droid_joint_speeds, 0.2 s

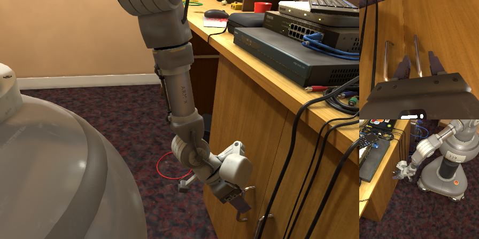R joints 35 101 -14 79 47 -29 15, 288 -438 413, -3 -64 -77, 100 -4 0, 48. Torso joints 32. Camera -159 -157 929, 84 -20 -50, -21 -98 4

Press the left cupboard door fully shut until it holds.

[0.11, 0.00, -0.04, -0.09, -0.20, 0.08, -0.01, 0.49, 0.000]
